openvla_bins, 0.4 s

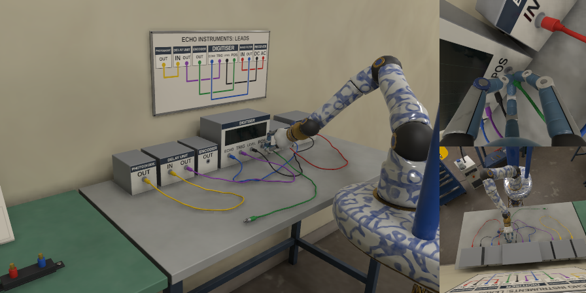R 206 -1 1600, -54 29 79, 34 93 -11, 5, tips 0 -6 145, 12 4 146, -12 4 146. Base. Camera 1435, 2 -95 -33

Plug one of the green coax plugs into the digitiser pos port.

126 127 129 128 128 128 2 128 128 128 128 128 128 129 128 128 128 128 128
